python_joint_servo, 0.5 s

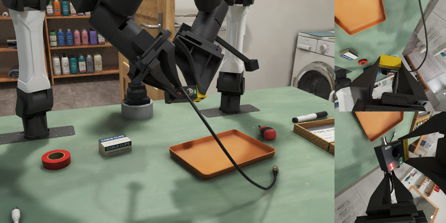R joints 27 5 96 32 68 34, 403 -24 199, 42 64 -64, -22 76 62, 10. L joints 41 -1 101 41 80 -60, 373 38 184, 36 -55 -75, 87 -10 49, 50. Camera 956 -243 384, -88 32 -35, 34 94 1
right.servo_j([0.479, 0.090, 1.677, 0.566, 1.184, 0.586])
right.gripper.move(0.010)
left.servo_j([0.715, -0.024, 1.758, 0.710, 1.391, -1.050])
left.gripper.move(0.050)

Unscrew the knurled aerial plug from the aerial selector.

right.servo_j([0.360, 0.063, 1.911, 0.140, 0.810, 0.616])
right.gripper.move(0.000)
left.servo_j([0.543, -0.079, 1.998, 0.369, 0.988, -1.096])
left.gripper.move(0.040)
